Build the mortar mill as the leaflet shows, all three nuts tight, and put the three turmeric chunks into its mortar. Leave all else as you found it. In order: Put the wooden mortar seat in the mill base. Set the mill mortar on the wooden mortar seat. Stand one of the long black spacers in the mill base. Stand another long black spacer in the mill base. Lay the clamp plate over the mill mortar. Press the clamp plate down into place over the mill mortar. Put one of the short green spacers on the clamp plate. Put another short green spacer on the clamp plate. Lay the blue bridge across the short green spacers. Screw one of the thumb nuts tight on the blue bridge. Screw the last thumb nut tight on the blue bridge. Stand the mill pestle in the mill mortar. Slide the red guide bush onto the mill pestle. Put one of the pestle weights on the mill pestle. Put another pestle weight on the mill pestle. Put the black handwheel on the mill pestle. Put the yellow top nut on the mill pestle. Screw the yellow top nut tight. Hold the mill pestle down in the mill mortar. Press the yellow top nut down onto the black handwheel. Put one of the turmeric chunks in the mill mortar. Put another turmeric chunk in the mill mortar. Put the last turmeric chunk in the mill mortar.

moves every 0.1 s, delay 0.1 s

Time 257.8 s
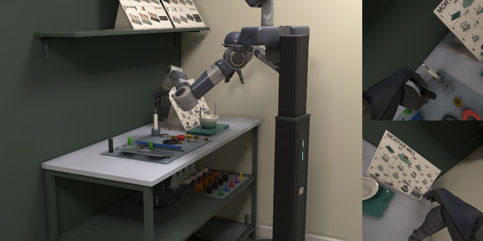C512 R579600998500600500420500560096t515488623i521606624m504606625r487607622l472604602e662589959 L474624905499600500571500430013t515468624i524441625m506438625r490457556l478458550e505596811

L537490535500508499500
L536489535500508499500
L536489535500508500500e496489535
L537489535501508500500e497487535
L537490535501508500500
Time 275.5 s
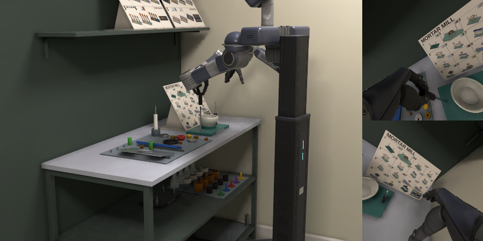C512 R579600998500600500420500560096t515488623i521606624m504606625r487607622l472604602e662589959 L525609936498600500596502473010t515468624i524446626m506439625r490457556l478458551e511581866

L501512498
L500515498
L500526499e501510494
L500538498e502514491
L500544498e505518490
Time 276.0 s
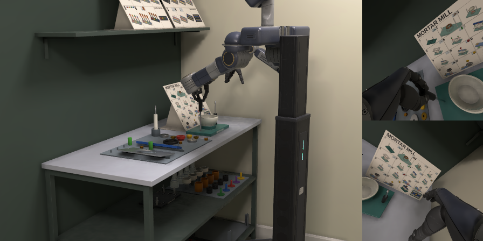C512 R579600998500600500420500560096t515488623i521606624m504606625r487607622l472604602e662589959 L525620936497600500596503473010t515468624i524446626m506439625r490457556l478458551e512585863

L501544498e506518491
L501538498
L500530499
L500521499
L501514498
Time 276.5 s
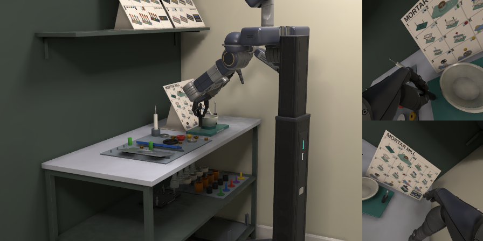C512 R579600998500600500420500560096t515488623i521606624m504606625r487607622l472604602e662589959 L525641936497600500596503473010t515468624i524446626m506439625r490457556l478458551e515594859

L500506498
hold
hold
Lt502484495i497509496
Lt502488496i498507497m500507497
Lt500496499i499502499m500502499
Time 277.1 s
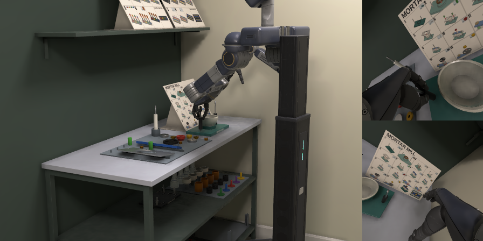C512 R579600998500600500420500560096t515488623i521606624m504606625r487607622l472604602e662589959 L525644936497600500596503473010t515468624i524446626m506439625r490457556l478458551e516595858

L500500498t500501500i500499500m500499500
Lt500502500i500498500m500498500
Lt500503500i500497500m500497500
Lt500504500i500496500m500496500
L500499497t500512500i502482499m500488500r500502504l501502502
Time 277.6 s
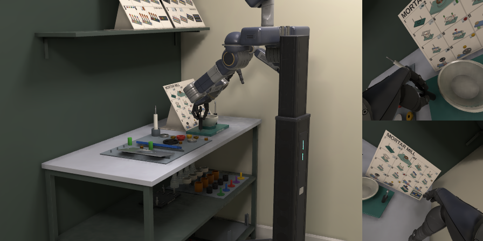C512 R579600998500600500420500560096t515488623i521606624m504606625r487607622l472604602e662589959 L525644936497600501596503473016t515470624i524443626m506436625r490457556l478458551e516595858

L496495491500501500500t500518500i500477499m500481500l500501503
L490491483500502500500t500523500i499473500m500478500r500502507l501502506
L482493470499503500500t500515500i499482500r500500504l500501504e483501472
L475499459498503501500t500508500i499490500r500500502l500500503e480502459
L472501454498504501500r500500502l500500502e482504452
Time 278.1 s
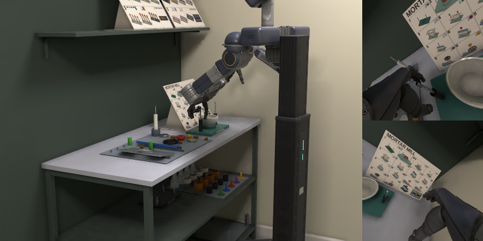C512 R579600998500600500420500560096t515488623i521606624m504606625r487607622l472604602e662589959 L521641928497600500596503471066t515494624i524414626m506412625r490459562l479460557e512596850

L472502454498504500500e485503449
L472502454497504500500r500500502e489500448
L472501454497504500500r500500502l500500501e492496447
L472501454498503500500e494493446
L472502454498503501500r500501501e497490446
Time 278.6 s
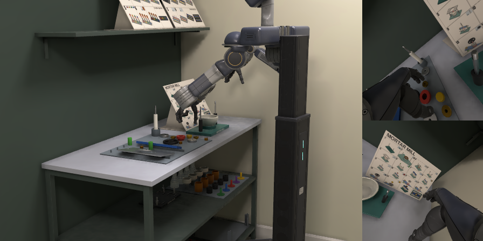C512 R579600998500600500420500560096t515488623i521606624m504606625r487607622l472604602e662589959 L505642903496600496593502463070t515496624i524411625m506410625r490459565l478460559e504597821

L471502454498504501500e501487447
L471501454498504500500e504483448
L472501454498503500500e507480450
L472502454497503500500e510478453
L472502455497504500500e513477456
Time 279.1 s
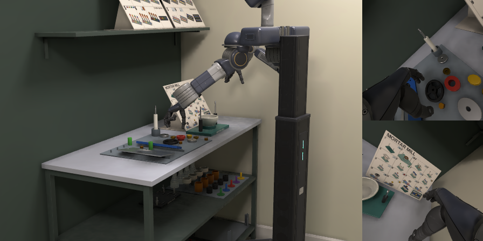C512 R579600998500600500420500560096t515488623i521606624m504606625r487607622l472604602e662589959 L489644878495600493590501457070t515496624i524411625m506410625r490460566l478460559e506589791

L472501455498504500500e515475459
L472501455498503501500e515473463
L472502454498503501500e515472468
L472502455498504500500
L472501455498504500500
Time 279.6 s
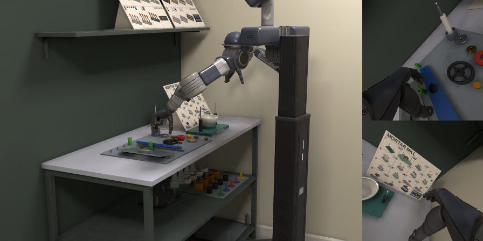C512 R579600998500600500420500560096t515488623i521606624m504606625r487607622l472604602e662589959 L474645852494599489587500450070t515496624i524411625m506410625r490460566l478460559e514574769

L473501455498504500500
L474503457499503501500e507472488
L479510466499502501500e503483494
L486517476499502500500
L493517488
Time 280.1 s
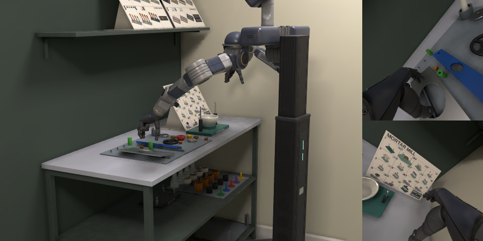C512 R579600998500600500420500560096t515488623i521606624m504606625r487607622l472604602e661589959 L459648829492599486583499445070t515496624i524411625m506410625r490460566l478460559e520561761

L499513497
L502508500
hold
L501500499
hold
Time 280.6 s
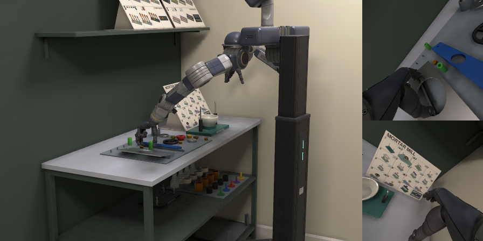C512 R578600998500600500420500560096t515488623i521606624m504606625r487607622l472604602e661589959 L457654826492599486583498444070t515496624i524411625m506410625r490460566l478460559e520564761

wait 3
L501499501
hold
hold
L501500500
hold
hold
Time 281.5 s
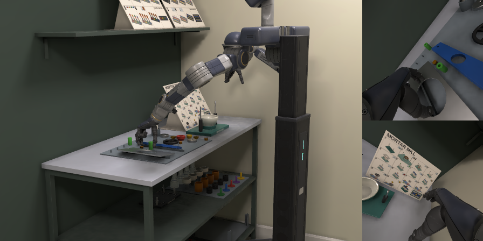C512 R579600998500600500420500560096t515488623i521606624m504606625r487607622l472604602e661589959 L457654827492599486583498444070t515496624i524411625m506410625r490460566l478460559e520564761

L500510499
L498520498501500500500
L498520497
L499514498
L501507499
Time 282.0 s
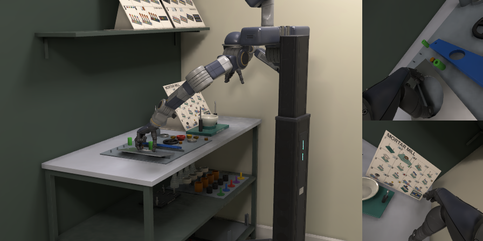C512 R579600998500600500420500560096t515488623i521606624m504606625r487607622l472604602e661589959 L457661826493599487583499444070t515496624i524411625m506410625r490460566l478460559e520569762

L501502499
L501500499m501500500
hold
Lt500504500i500496500m501495500
Lt500513500i500488500m500487500
L502499499t500516499i500487500m500480500
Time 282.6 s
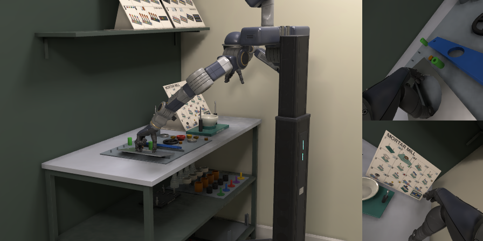C512 R578600998500600500420500560096t515488623i521606624m504606625r487607622l472604602e661589959 L456663826492599486583499444071t515496624i524410625m507411625r490460566l478460559e521571762

Lt500516497i500489499m499478499
L502500499t500521495i501489498m499478498
L502500498t501526493i501487496m499477496
L503500498t501530491i502487495m499476495
L503501497t501534489i502486495m498475494
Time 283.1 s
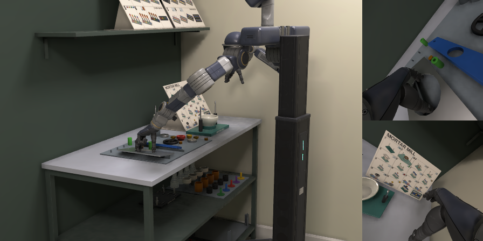C512 R579600998500600500420500560096t515488623i521606624m504606625r487607622l472604602e661589959 L457662825492599487583499444076t515493627i523401626m507403627r490460566l478460559e521571762

L503501497t501538487i502486494m498475493
L504501497t501542485i502485494m498474492
L504501497t501545484i502484494m498473492
Lt499548481i503484493m497472491
L502501498t500550479i503482492m497470491
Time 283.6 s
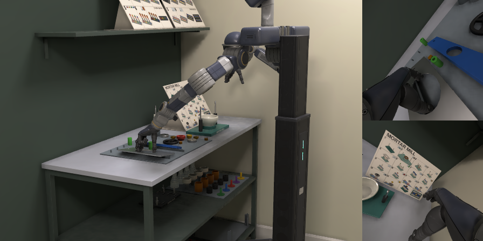C512 R579600998500600500420500560096t515488623i521606624m504606625r487607622l472604602e661589959 L458662825492599487583499444077t515492627i523400626m507401626r490460566l478460559e523571761

Lt502551478m497469490
Li503482494m497468490
Lt503550478m497466489
Lt504550478m496465488
Lt504551478i503484494m496464488
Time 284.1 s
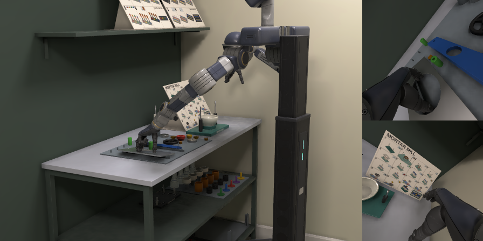C512 R579600998500600500420500560096t515488623i521606624m504606625r487607622l472604602e661589959 L458662825491599487583500444077t515492627i523400625m507400626r490460566l478460559e523571761

Lt504551478m496463487
Lt505551478m496462486
Li503485495m495462486
Lt506551478i503486495
Li503487495m495462486
Li503486494
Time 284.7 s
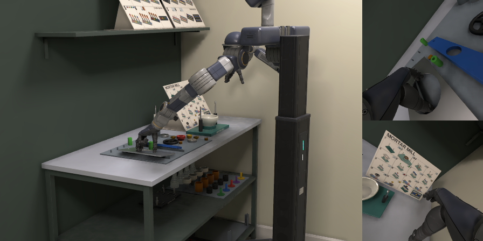C512 R579600998500600500420500560096t515488623i521606624m504606625r487607622l472604602e661589959 L458662824491599487583500444077t516492627i523400626m507400626r490460566l478460559e523571761

Lt506551478
Li503487495m494462486
Li503488496
Lt506551478i503490497
Li503492498
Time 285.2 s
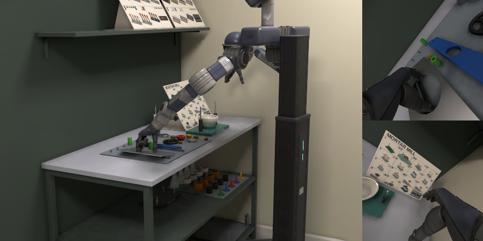C512 R579600998500600500420500560096t515488623i521606624m504606625r487607622l472604602e661589959 L458662825491599487582500443077t517492627i523399624m507400626r490460566l478460559e523571761

Li503493499m493462486
Li503495499
Lt505551478i503497499
Lt505551478i502498499
Li502498500m493461486
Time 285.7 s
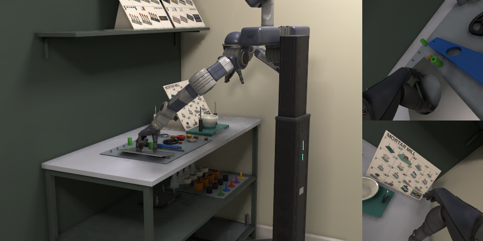C512 R579600998500600500420500560096t515488623i521606624m504606625r487607622l472604602e661589959 L458662825491599487583500443077t517492627i524401625m506401626r490460566l478460559e523571761

Li502498500
L501500498i501499501
L502491498i501500500
L501478498t506550478
L500462500e491463497
L502452502500501499500i500499500
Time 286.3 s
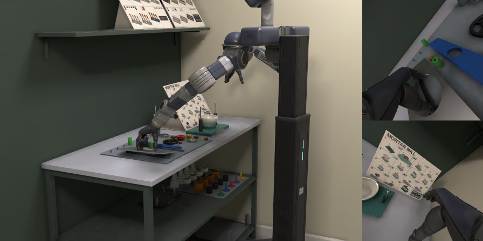C512 R578600998500600500420500560096t515488623i521606624m504606625r487607622l472604602e661589959 L458658824492599487583499444077t517496627i524405627m505404627r490460566l478460559e523568760

L507451510500504499500t507547478i500498500m496457485
L513456520500506500500
L519466530500509499500t507546478m497457485
L523475537501513498500i500496499m498456485e486478513
L525483540501514499500i500495499e483483516
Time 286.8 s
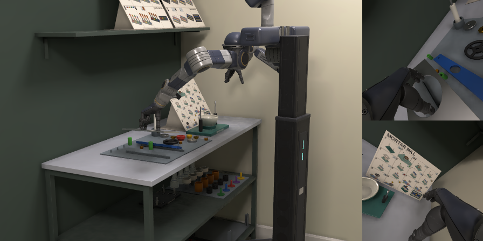C512 R579600998500600500420500560096t515488623i521606624m504606625r487607622l472604602e661589959 L463635832492599487577498437077t516497627i524406627m504406627r490460566l478460559e519547760

L526488542501514499500m499456486e481490518
L527490543500514498500t506545478i500494499e480496518
L528490542500515498500i500493498e480498520
L528490542501515499500t504545479i500493498e479497525
L527490542501514499500t504544479i500492498m498456486e478495528
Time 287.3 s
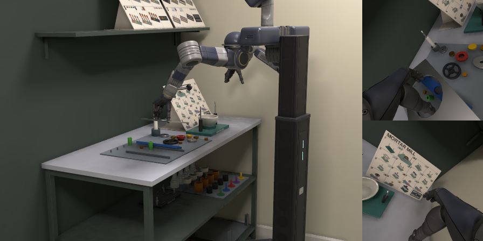C512 R578600998500600500420500560096t515488623i521606624m504606625r487607622l472604602e661589959 L477629856492599490557496418077t517498627i523405627m506406627r490460566l478460559e509542770

L527490542501514498500e479496529
L527490542501514498500t505544480e480497531
L526490542501514499500e480494535
L526489542501515499500t504544480i500492498
L527489542501515499500i500492498
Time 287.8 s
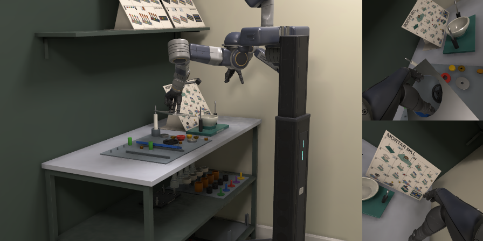C512 R578600998500600500420500560096t515488623i521606624m504606625r487607622l472604602e662589959 L492624880493600493532496405077t517497627i523404627m506405627r490460566l478460559e497540787

L527490542501514499500i500491498
L527490542501514498500e489498540
L527490541501514498500i501490497m498457485e492498541
L526489542502514499500t504545480i501489496e494502540
L526489542502514499500i502487495e496505540
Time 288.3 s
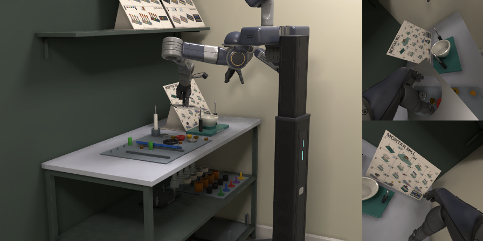C512 R579600998500600500420500560096t515488623i521606624m504606625r487607622l472604602e662589959 L506619904494600496504496400077t516496627i522404627m506404627r490460566l478460559e490539810

L526490541501514498500t505545480i502486494m498458485e499506542
L527490540501515498500i502484494e501510541
L527489541501515499500i502482493e503514541
L526490541501514499500t506545480i502481492e506514542
L526490541501514499500t505545480i502479491e509514541
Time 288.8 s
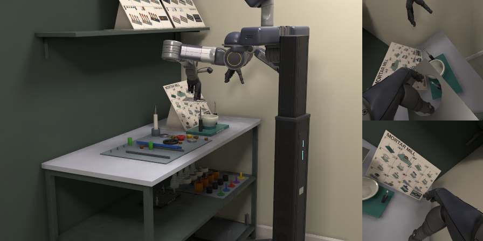C512 R579600998500600500420500560096t515488623i521606624m504606625r487607622l472604602e662589959 L521614929496600498476498403077t516495627i523403627m507403627r490460566l478460559e490543833

L526490541502514499500i502478491e513514543
L525495540502514498500i503478490e516517542
L524501537501513498500t503548480i503478490e519519540
L517512526501509499500t502548480i503477489m497461486e517521531
L509522514501505500500m496462486e511519516
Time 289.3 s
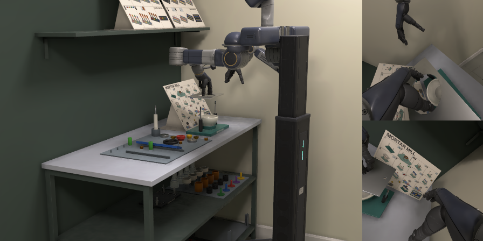C512 R579600998500600500420500560096t515488623i521606624m504606625r487607622l472604602e662589959 L535612952499600500451500413077t518491628i523399626m507400626r490460566l478460559e498552857

L503521504i503478489
L501513499
L500505498501500500500i503477488
L500502498t503552479m495465486
L500499498501500500500i503477488
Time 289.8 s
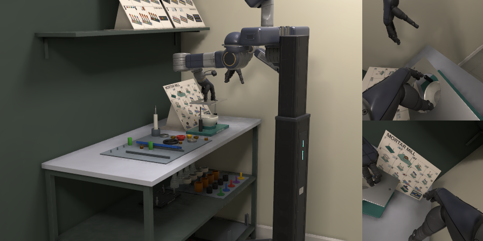C512 R579600998500600500420500560096t515488623i521606624m504606625r487607622l472604602e662589959 L537622956500600500447500415077t517489628i523397625m507397626r490460566l478460559e501559861

Li503476487
hold
Lt504553479m495465486
Lt504553479i504475487
Lt503553479i504475486m494465486
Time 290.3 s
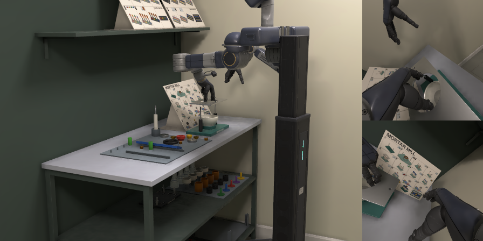C512 R579600998500600500420500560096t515488623i521606624m504606625r487607622l472604602e662590959 L537622956500600501447500415077t517488628i523396625m507397626r490460566l478460559e501559861

Lt501553479
hold
Lt501554479
hold
Lt501554479
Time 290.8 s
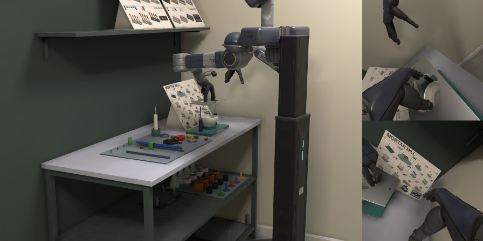C512 R579600998500600500420500560096t515488623i521606624m504606625r487607622l472604602e662590959 L537622956500600501447500415077t516487628i523395625m506396625r490460566l478460559e501559861

hold
L499500498t501554478i505476486
L498502497501501499500i505477487
L497504496t502555478
L498505497500501499500i506477487
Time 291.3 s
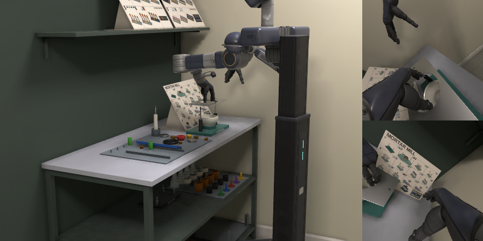C512 R579600998500600500420500560096t515488623i521606624m504606625r487607622l472604602e662590959 L536623956500600501446501416077t515488628i523396625m506396625r490460566l478460559e501560861

L500504498t504554478
L501503498t504554478i506477487
L501504498t504554478
hold
hold
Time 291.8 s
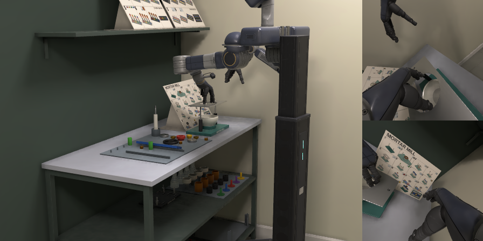C512 R579600998500600500420500560096t515488623i521606624m504606625r487607622l472604602e662590959 L536625956500600500445500416077t515488628i523396625m506396626r490460566l478460559e501562861

hold
Lt505554478
hold
hold
Li506477487
Li506477487
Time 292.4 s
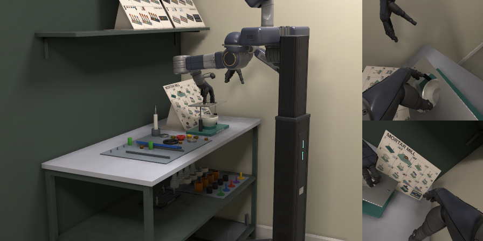C512 R579600998500600500420500560096t515488623i521606624m504606625r487607622l472604602e662590959 L536625956500600500445500416079t516489628i524396625m505394625r490460566l478460559e501561861

Li498507503m503514506
L493500488t504537481i496515508m505524511
L492496487t504535482i496515507m504526510
L492493487t504535482m502515505
L493492489
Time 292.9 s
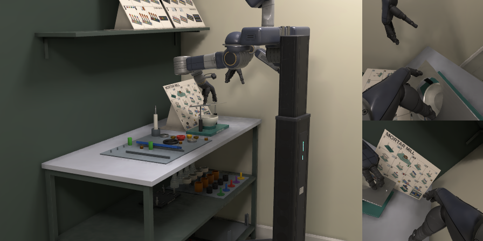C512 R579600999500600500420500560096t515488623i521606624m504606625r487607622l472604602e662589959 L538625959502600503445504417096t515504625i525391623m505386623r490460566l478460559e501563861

L493493489t504538482
L493493489e499490500
L493494489
Lt499499501
L501499499t496483509
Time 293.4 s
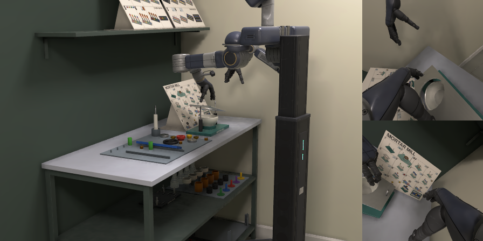C512 R578600998500600500420500560096t515488623i521606624m504606625r487607622l472604602e661589959 L535621955501600502445502416096t519532613i524394624m506393626r490460566l478460559e500559859

Lt496483508
L502500502t498488505
hold
hold
hold
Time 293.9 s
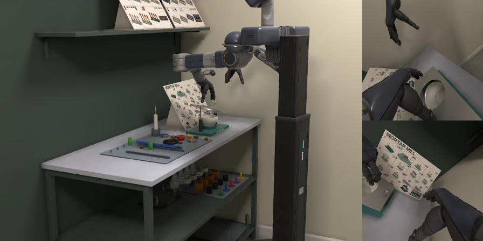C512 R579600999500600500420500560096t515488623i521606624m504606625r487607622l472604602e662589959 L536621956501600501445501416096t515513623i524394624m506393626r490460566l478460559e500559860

hold
L499499497
L499499497
hold
hold
